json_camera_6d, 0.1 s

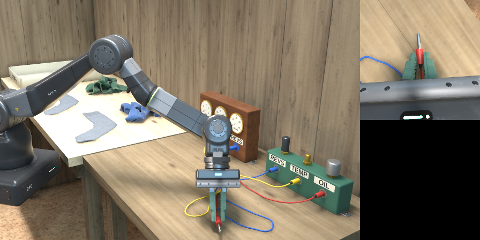R 97 247 1030, 0 99 -17, -100 0 -2, 12. Base. Camera 1474, 0 -94 -34
{"arm": {"position": [0.097, 0.247, 1.030], "rotation": [0.019, -0.171, -0.985, -1.000, -0.001, -0.019], "gripper": 0.012}, "base": [0.000, 0.000, 0.000]}

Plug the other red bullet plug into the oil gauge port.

{"arm": {"position": [0.093, 0.225, 1.048], "rotation": [0.157, -0.158, -0.975, -0.985, 0.044, -0.166], "gripper": 0.000}, "base": [0.000, 0.000, 0.000]}
